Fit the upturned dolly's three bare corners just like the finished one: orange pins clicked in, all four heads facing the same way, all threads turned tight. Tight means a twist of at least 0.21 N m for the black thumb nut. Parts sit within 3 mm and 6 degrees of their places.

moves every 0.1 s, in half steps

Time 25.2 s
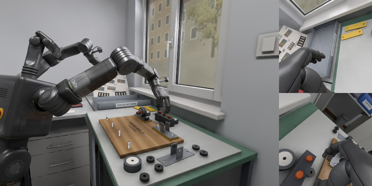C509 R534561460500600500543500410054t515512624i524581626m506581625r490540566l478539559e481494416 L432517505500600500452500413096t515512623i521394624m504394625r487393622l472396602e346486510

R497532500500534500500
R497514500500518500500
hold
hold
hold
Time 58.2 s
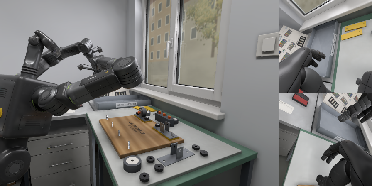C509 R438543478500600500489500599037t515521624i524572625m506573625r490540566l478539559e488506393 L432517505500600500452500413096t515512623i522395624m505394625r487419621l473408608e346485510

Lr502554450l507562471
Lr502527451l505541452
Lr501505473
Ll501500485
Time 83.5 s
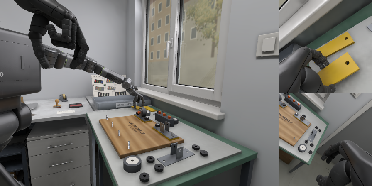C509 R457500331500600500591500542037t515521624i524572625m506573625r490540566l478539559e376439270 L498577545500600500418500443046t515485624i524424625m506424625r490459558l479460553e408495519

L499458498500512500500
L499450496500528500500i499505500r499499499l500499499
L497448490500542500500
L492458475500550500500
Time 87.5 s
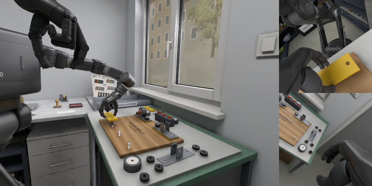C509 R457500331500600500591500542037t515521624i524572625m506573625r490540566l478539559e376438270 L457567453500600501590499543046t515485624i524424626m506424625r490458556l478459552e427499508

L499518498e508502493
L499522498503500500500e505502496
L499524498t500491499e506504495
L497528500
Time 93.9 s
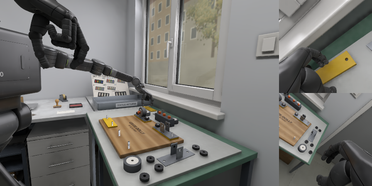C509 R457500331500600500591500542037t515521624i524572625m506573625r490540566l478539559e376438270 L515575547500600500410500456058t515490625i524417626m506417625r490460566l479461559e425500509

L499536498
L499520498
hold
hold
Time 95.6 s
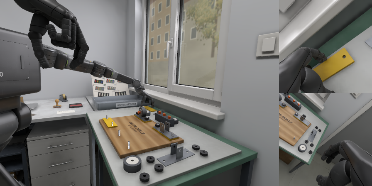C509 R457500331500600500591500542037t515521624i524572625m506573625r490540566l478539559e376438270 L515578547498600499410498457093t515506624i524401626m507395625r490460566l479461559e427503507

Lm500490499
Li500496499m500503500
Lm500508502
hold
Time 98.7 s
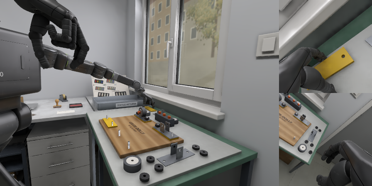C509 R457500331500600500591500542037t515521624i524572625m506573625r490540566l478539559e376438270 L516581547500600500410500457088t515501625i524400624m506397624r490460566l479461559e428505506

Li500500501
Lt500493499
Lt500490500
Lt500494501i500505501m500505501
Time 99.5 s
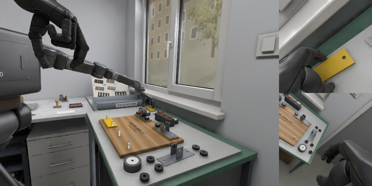C509 R457500331500600500591500541037t515521624i524572625m506573625r490540566l478539559e376438270 L516580547499600500410499456058t516475624i523406626m506398626r490460563l479461557e428505506

Lt501488498r500500497l501499498
Ll501499498
Lt500499500r500500497l500500498
Ll500500498
Lt500502501i500509501m500512500r500499497l500500498
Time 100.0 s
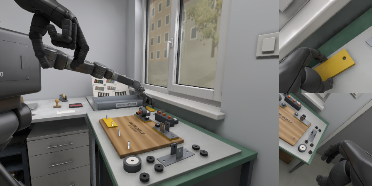C509 R457500331500600500591500542037t515521624i524572625m506573625r490540566l478539559e376438270 L516580548501600500410500456052t516470623i523407626m506399626r490460559l479460554e428505506

Lt499507501i500506501m500509500r500499497l500499498
L490506495t499517502i500501500m500504500l500499498
L490504495r500499498
Lm500504500l500499499
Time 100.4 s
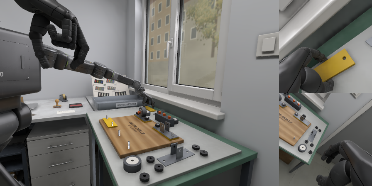C509 R457500331500600500591500542037t515521624i524572625m506573625r490540566l478539559e376438270 L516580547500600500410499456059t516476624i523406626m506398626r490459557l478459551e428505506

Lr499499499
L493504495r499498499
hold
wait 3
Lt500511501i500500501m500504500r500501502l500501501
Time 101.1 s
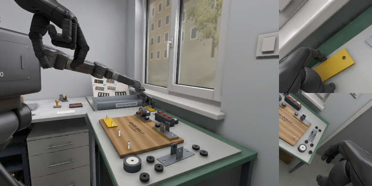C509 R457500331500600500591500542037t515521624i524572625m506573625r490540566l478539559e376438270 L516580547499600500410499456066t516482625i523405626m506397626r490457555l478458551e428505506

Lt499521501i500495500m500501500r500502506l501502505
Lt499527499i501491499m500499500r500502509l500501506
Lt499526497i501492498l501502507
Lt500517495i501494498r500501505l501501504
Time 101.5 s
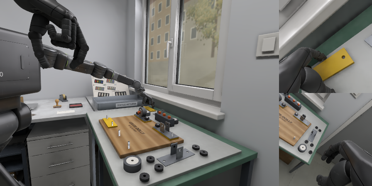C509 R457500331500600500591500542037t515521624i524572625m506573625r490540566l478539559e376438270 L516580547498600500410498457095t515507625i524398626m506395625r490459564l478460557e428505506

L496502498t500506498i500496498r500500502l501501503
Lt501500500i500497499m501501500r500500501
Lt500497501i500499500
Li500501501m500502500
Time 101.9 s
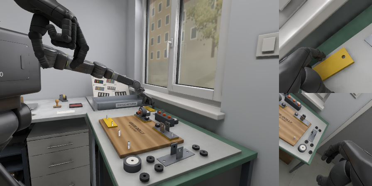C509 R457500331500600500591500542037t515521624i524572625m506573625r490540566l478539559e376438270 L515581547499600500410499457096t515512623i524394624m507395625r490459566l479461560e428505506

hold
L497500497m500502501
L497496497
L497492497
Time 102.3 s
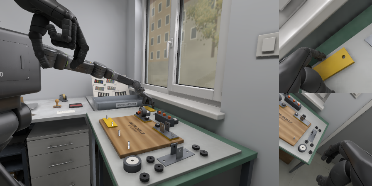C509 R457500331500600500591500542037t515521624i524572625m506573625r490540566l478539559e376438270 L515580547498600500410499457096t515511623i524395625m507395625r490459566l479461560e428505506

L497492497
Lm500503500
hold
Lm500504500
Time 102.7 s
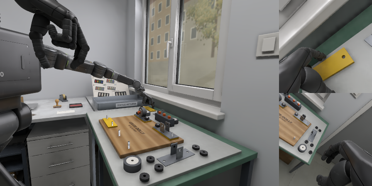C509 R457500331500600500591500542037t515521624i524572625m506573625r490540566l478539559e376438270 L515580547498600500410498457096t515511623i524395625m507394625r490459566l479461560e428504507

hold
L499494498500502497500m499500500
L499492498500504494500m500498500
hold
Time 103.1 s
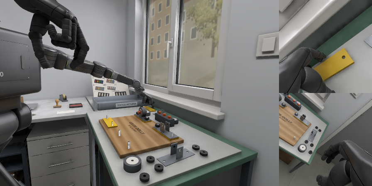C509 R457500331500600500591500542037t515521624i524572625m506573625r490540566l478539559e376438270 L515579547500600500409499458096t515511623i524395625m506397625r490459566l479461560e427504508

hold
hold
Lt500495501i500503501m500503500
Lt500489501i500508501m500508500
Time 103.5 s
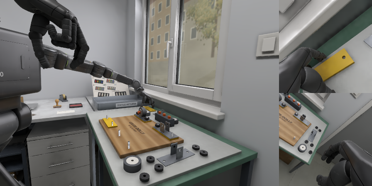C509 R457500331500600500591500542037t515521624i524572625m506573625r490540566l478539559e376438270 L515579547500600500409500458096t515509624i524397625m506398625r490459566l479461560e426503508

Lt500487501i500512500m500512500
Li500510500m500512500
Lt500495499i500497500m500512500
Lt500497498i500493500m500510500
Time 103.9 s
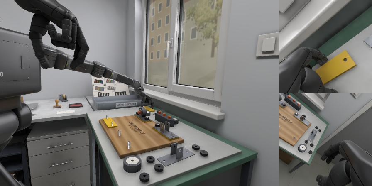C509 R457500331500600500591500542037t515521624i524572625m506573625r490540566l478539559e376438270 L515579547500600500409500458074t515496625i524404626m506412625r490459566l479461560e426504508

Lt500492499m500505500
Lt500496500m500504500
Lt500495500
Lt500494500i500504500m500504499l500500499
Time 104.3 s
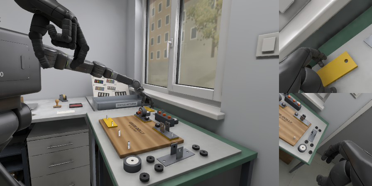C509 R457500331500600500591500542037t515521624i524572625m506573625r490540566l478539559e376438270 L515579547500600500409500458067t515490624i524401626m506417625r490459566l479461560e426504508

Lt501484499i499509502m500508499r500500497l500499498
Lt502474496i499515501m500513497l501500497
Lt501476495i499514500r500500497l501499497
Lt501487497i500509499m500510498r500500497
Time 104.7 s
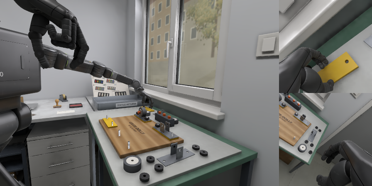C509 R457500331500600500591500542037t515521624i524572625m506573625r490540566l478539559e376438270 L515579547500600500409500458039t516474623i523417626m506423624r490459563l479461556e426503508

L499498498t500499500i501499499m500506500l501499498
Lt499504501i501494500m500504500r500500497l500500498
Lt499505501i500493500l500500498
Lt499506501i500495500m500501500r500499497l500499498
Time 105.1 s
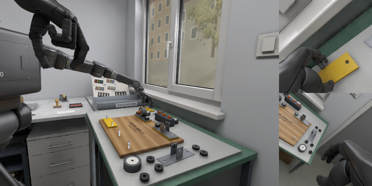C509 R457500331500600500591500542037t515521624i524572625m506573625r490540566l478539559e376438270 L515579547500600500409500458043t516476624i523412626m507424625r490459560l479460554e426503508

Lt499506500r500499499l500499499
Lt499506500i500498499r500499500l500500501
L502496499500496500500t500506500m500497500r500500502
L504492502500492500500t500510501i500501500m500492501r500502503l501502503
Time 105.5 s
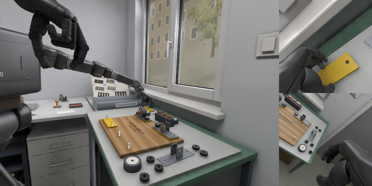C509 R457500331500600500591500542037t515521624i524572625m506573625r490540566l478539559e376438270 L516579547500600500410500457053t515484624i523409625m507423625r490459560l478460554e426503508

L504492502t500512501m500488501r500503504l501502503
Lt500510500m500490500l501501503
Lr500500502
Lr500499502l500500502
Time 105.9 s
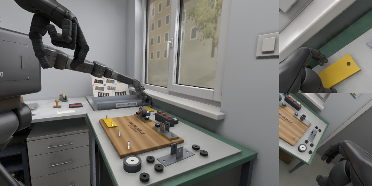C509 R457500331500600500591500542037t515521624i524572625m506573625r490540566l478539559e376438270 L516578548500600500411500455069t515495624i523411626m507411625r490461564l479461558e427503507

hold
hold
L499500498t500495500i500503499m500505500r500499501l500499501
L499506498
L497510497i500504500m500505500
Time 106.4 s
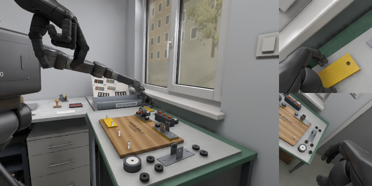C509 R457500331500600500591500542037t515521624i524572625m506573625r490540566l478539559e376438270 L516579548500600500411500455062t515491624i523414625m507415625r490460566l479461559e427504507

L497508497t500496500m500502500
L499504498t500488499i500506500m500505499r500500498l500500498
Lt500497500i500502500m500501500r499500500l501500500
Lt500502500m500499500r500500501
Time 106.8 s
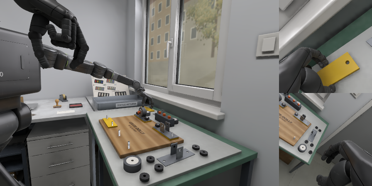C509 R457500331500600500591500542037t515521624i524572625m506573625r490540566l478539559e376438270 L516580548500600500411500455053t515486624i523418625m507418625r490460565l479461559e428505506

Li501499500m500498501l500500501
Lt500499500i501503500m500503500
L499498496t500496500i500505500m500505500
L497494497
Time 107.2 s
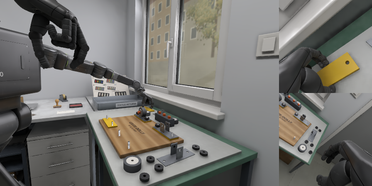C509 R457500331500600500591500542037t515521624i524572625m506573625r490540566l478539559e376438270 L516580547500600500411500455050t515485624i524421625m507420625r490460566l478461560e428505507

Lt500495500i500505500m500505500
Lt500501500i500501500m500504500
Lt500499500m499500500
Lt501494500i500502500m500501500r500500498l501500499
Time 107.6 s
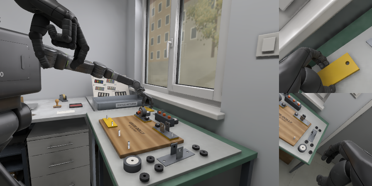C509 R457500331500600500591500542037t515521624i524572625m506573625r490540566l478539559e376438270 L516580547500600500411500455049t515486624i524422625m506422625r490460566l478461560e427504507

Lt501490499i500504499m500502499r500500497l501500497
Lt501492499
Lt500492499i499505499m500504499r500500497l501500497
Li499505500r500500497l500500498
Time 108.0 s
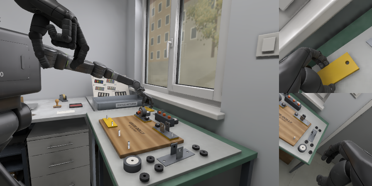C509 R457500331500600500591500542037t515521624i524572625m506573625r490540566l478539559e376438270 L516580547500600500411500455046t515483624i524423625m507422625r490460562l479461556e427504507

L499494498l500500498
Lr500500497l500500498
L499492498
L499488498r500499497l500499498
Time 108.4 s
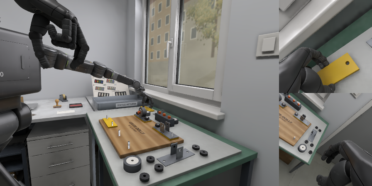C509 R457500331500600500591500542037t515521624i524572625m506573625r490540566l478539559e376438270 L516579547500600500411500455046t515484624i524423625m507423625r490460559l479460554e427504507

L499484498
L499480498
L499470496500502500500r499499499l500499499e492478509
L497462487500506500500
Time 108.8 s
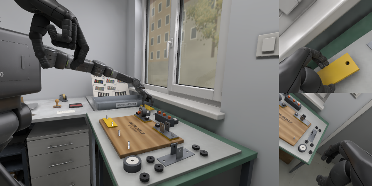C509 R457500331500600500591500542037t515521624i524572625m506573625r490540566l478539559e376438270 L516575547500600500410500456046t515484624i524423625m507423625r490459557l478459552e426501508

L493456467500522500500
L486452444500538500500
L480444419500554500500
L478436400500566500500
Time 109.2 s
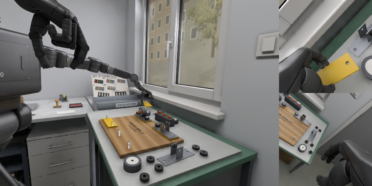C509 R457500331500600500591500542037t515521624i524572625m506573625r490540566l478539559e376439270 L513565535500600500401500484046t515484624i524423626m507423625r490458557l478459552e418495515

L476434389500572500500
L476436383499576498500
L475446379498574501500
L475456376498574501500
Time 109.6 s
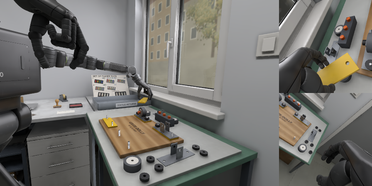C509 R457500331500600500591500542037t515521624i524572625m506573625r490540566l478539559e376439270 L508554511500600501407500536046t515484624i524423626m507423625r490458557l478459552e410492518

L475470373498574501500
L473480370498576501500e518496493
L471490369498576501500e529498488
L473494368497576500500
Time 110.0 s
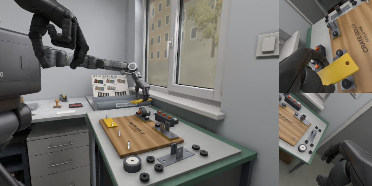C509 R457500331500600500591500542037t515521624i524572625m506573625r490540566l478539559e376438270 L502550485500600501438500578046t515484624i524423626m507423625r490458557l478459552e413491517

L473498370498574501500
L473498368500576500500
L474498369500574500500
L473498370498574501500e567508455
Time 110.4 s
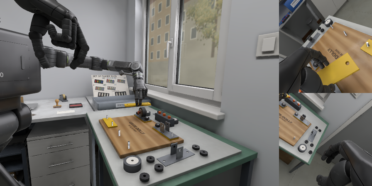C509 R457500331500600500591500542037t515521624i524572625m506573625r490540566l478539559e376439270 L496550458501600500487500599046t515484624i524423626m507423625r490458557l478459552e423494511

L474498372498572501500e571508447
L473500370500574500500e577508436
L471510372500574500500e581512425
L473518373500574500500
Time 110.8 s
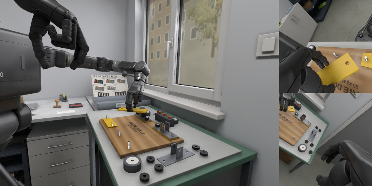C509 R457500331500600500591500542037t515521624i524572625m506573625r490540566l478539559e376439270 L490552432500600500540500592046t515484624i524423626m507423625r490458557l478459552e439496498

L474530378500572500500
L473538383500570500500
L474544390500568500500e559524388
L478544400500562500500e548520387
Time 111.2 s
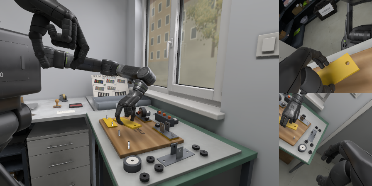C509 R458500330500600500591500542037t515521624i524572625m506573625r490540566l478539559e376439270 L485560408500600500579500561046t515484624i524423626m507423625r490458557l478459552e453501477

L483534425500548500500e532516409
L487524448500534500500
L492512475499516498500
L496502493499506498500
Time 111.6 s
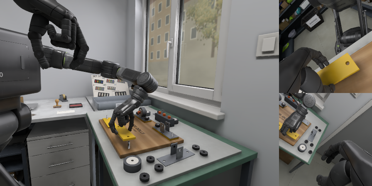C509 R457500330500600500591500542037t515521624i524572625m506573625r490540566l478539559e376438270 L483565398500600500590500543046t515484624i524423626m507423625r490458557l478459552e457504462

hold
hold
L500498503
hold
L498498504
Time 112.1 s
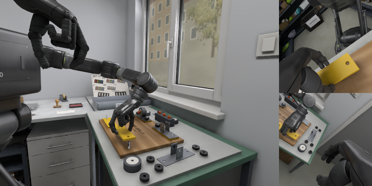C509 R457500330500600500591500542037t515521624i524572625m506573625r490540566l478539559e376438270 L483565399500600500590500543046t515484624i524423626m507423625r490458557l478459552e457504462

L500498506
hold
hold
hold
L498504501503500500500
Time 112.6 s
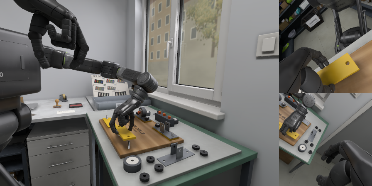C509 R457500330500600500591500542037t515521624i524572625m506573625r490540566l478539559e376438270 L483565399500600500590500543046t515484624i524423626m507423625r490458557l478459552e457504462

L498510501506500500500
L498514501507500499500
L498514501
L498514501
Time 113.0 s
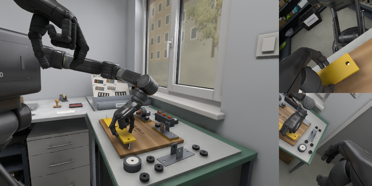C509 R457500330500600500591500542037t515521624i524572625m506573625r490540566l478539559e376438270 L483568399501600504590498543046t515484624i524423626m507423625r490458557l478459552e457505461

L498514501500500500500
L498518501
L498522501
L498524501
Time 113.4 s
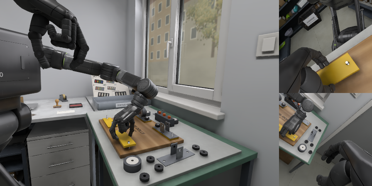C509 R457500330500600500591500542037t515521624i524572625m506573625r490540566l478539559e376438270 L483573400500600504590498543046t515484624i524423626m507423625r490458557l478459552e457507460

L498520501
L498512501
hold
hold
Lt501494500i500503500m500502500r500499499
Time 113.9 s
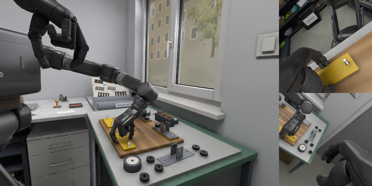C509 R457500330500600500591500542037t515521624i524572625m506573625r490540566l478539559e376438270 L483576400500600504590498543048t515485624i524422626m507422625r490458557l478459552e457509459

Lt500498500i500501500m500501500r500499500
Lt500501500i500499500m500499500r500501500
Lt500501500i500499500m500498500r500501500
Lt500502500i500498500m500498500
Lt500502500i500497500m500497500
Lt500505500i500494500m500494500r500500502l500501501
Lt500504500i500494500m500494501l501502503
Lt500502500i500495500m500494501r500501505l501502503
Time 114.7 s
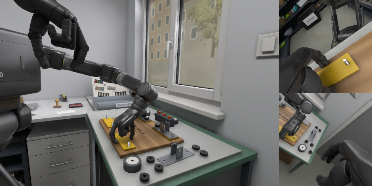C509 R457500330500600500591500542037t515521624i524572625m506573625r490540566l478539559e376438270 L483576400500600504590498543057t515489624i524417626m507418625r490459558l478460553e457509459

Lm500495501l501501505
L497496500i500501500
L497482500m500495501r500500502l500500503
L502464499500496500500r500500502l500500502e504478505
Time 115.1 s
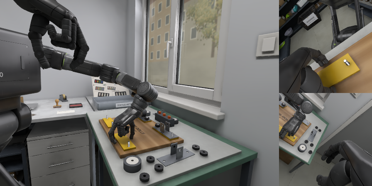C509 R457500330500600500591500542037t515521624i524572625m506573625r490540566l478539559e376438270 L483574399500600504590498543060t515490624i524416626m507413626r490460563l479461558e457508459

L517450496500478500500m500502500r500500502
L536446490500456500500m500504500r500500502
L555448484499438498500r500500502
L568450478499430498500
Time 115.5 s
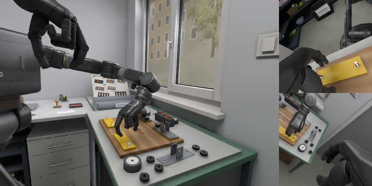C509 R457500330500600500591500542037t515521624i524572625m506573625r490540566l478539559e376438270 L490564397500600504575498566059t515490624i524416626m506416626r490460565l479461559e458503461

L576462474499426498500e505482496
L581474472499424498500e505484490
L586486471497424497500e505490485
L584494472497426497500e506496479
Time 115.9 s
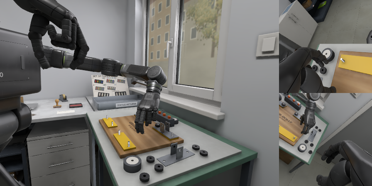C509 R457500330500600500591500542037t515521624i524572625m506573625r490540566l478539559e376439270 L507559391498600502531498595058t515490624i524416626m506416626r490460566l479461559e459501459

L586498471497424497500e506494474
L586498471499426496500
L584498472499428496500
L579500472500430497500
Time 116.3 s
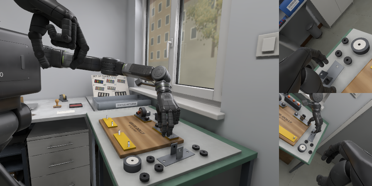C509 R457500330500600500591500542037t515521624i524572625m506573625r490540566l478539559e376438270 L525558385499600500478499598058t515490624i524416626m506416626r490460566l479461559e460499452

L563500478500442497500
L545498485502460496500
L523498493502480496500
L506498498500494497500
